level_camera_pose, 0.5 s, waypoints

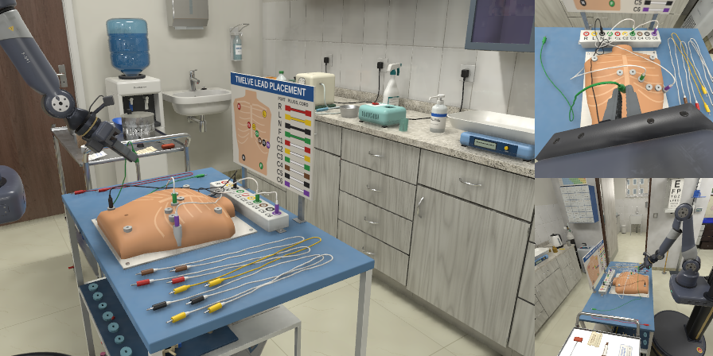R -371 341 1185, 65 70 30, 62 -27 -73, 11. Base. Camera 563, 0 32 95, 100 1 0
R407585546565570530562473427011 B500500500

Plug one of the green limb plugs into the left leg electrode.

R406600523567574507515496401000
